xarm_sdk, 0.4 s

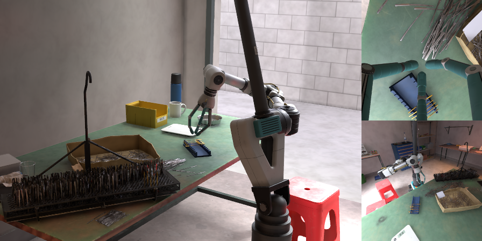R 554 -93 163, 27 16 -95, 96 8 28, 13, tips 0 -13 199, 11 7 199, -10 6 199. Base. Camera -1056 1460 843, 71 -65 -27, -67 -74 1
arm.set_servo_cartesian([554.2, -92.8, 162.7, 163.6, -7.5, 96.8])
arm.set_gripper_position(63)
arm.move_thumb(0.0, -13.3, 198.9)
arm.move_index(11.5, 7.0, 199.1)
arm.move_middle(-10.3, 6.1, 198.9)
base.move(0.0, 0.0, 0.0)

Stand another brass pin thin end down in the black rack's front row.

arm.set_servo_cartesian([640.9, -190.6, 120.9, 172.6, -13.2, 78.4])
arm.set_gripper_position(64)
arm.move_thumb(0.0, -13.1, 198.8)
arm.move_index(10.8, 6.3, 199.3)
arm.move_middle(-10.8, 5.7, 198.8)
